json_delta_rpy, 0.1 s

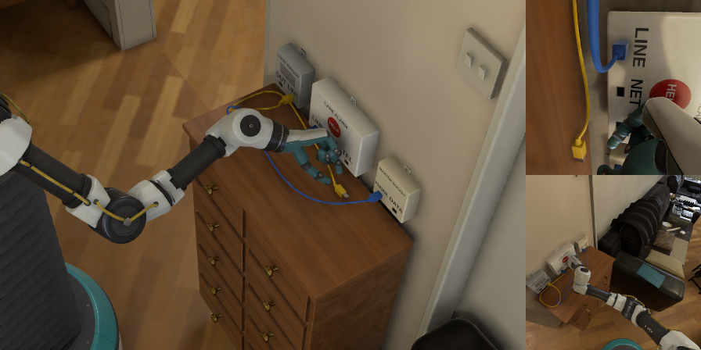R 523 -616 57, -4 -79 -61, 99 -12 9, 11, tips 14 29 124, 15 65 126, 7 43 74, -10 40 66, -22 39 60. Base. Camera -473 -1175 1511, 49 36 -79, 62 -79 2

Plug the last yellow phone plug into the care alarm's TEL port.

{"arm": {"position": {"x": 1.8, "y": -0.7, "z": -3.2}}}
